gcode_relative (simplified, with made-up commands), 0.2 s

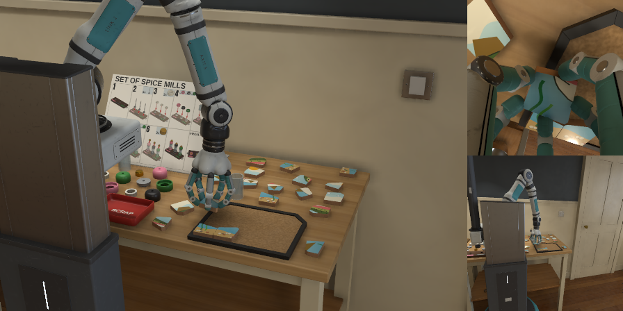R 201 -281 56, -12 7 -99, -52 -85 1, 49, tips 0 -28 146, 33 -10 146, 21 29 146, -20 28 146, -29 -10 145. Base. Camera -1044 -850 781, 85 34 -40, 37 -93 -1

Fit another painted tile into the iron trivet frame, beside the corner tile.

G91 G1 X-24.3 Y-19.0 Z-4.2 A0.3 B1.2 C-1.3 S34.5
